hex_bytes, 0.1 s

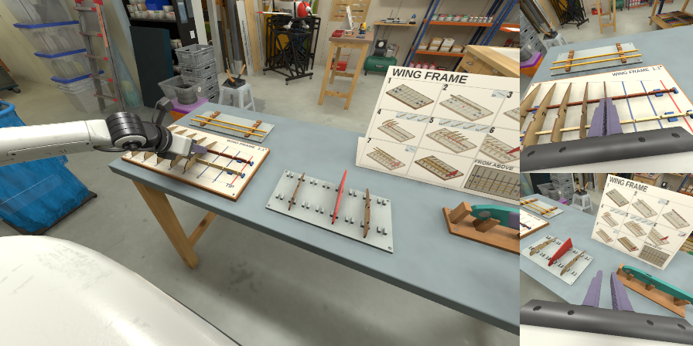R 408 252 163, 2 67 74, 100 0 -3, 20. L -192 382 523, 30 67 67, 91 0 -41, 3. Base. Head 28 43. Camera 404, 0 68 73, 100 0 0

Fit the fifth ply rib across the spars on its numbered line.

800800800800800800D88800800800800800800DB6800800800800800
